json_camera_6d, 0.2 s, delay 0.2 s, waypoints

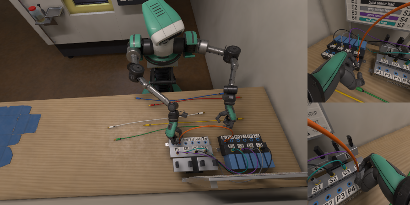R 157 239 891, 54 74 40, -68 67 -30, 0, tips 18 37 107, 19 53 108, 6 45 63, -10 43 55, -22 42 51. L 411 138 900, -47 71 53, -62 -69 38, 12, tips 17 -28 106, 17 -66 108, 6 -44 74, -10 -40 66, -21 -39 60. Base. Camera 1003, -5 -45 -89
{"right": {"position": [0.157, 0.239, 0.891], "rotation": [0.487, 0.109, -0.866, -0.682, 0.667, -0.299], "gripper": 0.000, "thumb": [0.018, 0.037, 0.107], "index": [0.019, 0.053, 0.108], "middle": [0.006, 0.045, 0.063], "ring": [-0.010, 0.043, 0.055], "little": [-0.022, 0.042, 0.051]}, "left": {"position": [0.411, 0.138, 0.900], "rotation": [-0.631, 0.152, -0.761, -0.620, -0.688, 0.377], "gripper": 0.012, "thumb": [0.017, -0.028, 0.106], "index": [0.017, -0.066, 0.108], "middle": [0.006, -0.044, 0.074], "ring": [-0.010, -0.040, 0.066], "little": [-0.021, -0.039, 0.060]}, "base": [0.000, 0.000, 0.000]}

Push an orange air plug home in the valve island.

{"right": {"position": [0.158, 0.241, 0.896], "rotation": [0.487, 0.111, -0.866, -0.683, 0.667, -0.299], "gripper": 0.000, "thumb": [0.020, 0.055, 0.096], "index": [0.023, 0.037, 0.096], "middle": [0.006, 0.045, 0.063], "ring": [-0.010, 0.043, 0.056], "little": [-0.022, 0.042, 0.051]}, "left": {"position": [0.412, 0.139, 0.900], "rotation": [-0.627, 0.150, -0.764, -0.621, -0.688, 0.375], "gripper": 0.012, "thumb": [0.017, -0.028, 0.106], "index": [0.017, -0.066, 0.107], "middle": [0.006, -0.044, 0.074], "ring": [-0.010, -0.040, 0.066], "little": [-0.021, -0.039, 0.060]}, "base": [0.000, 0.000, 0.000]}
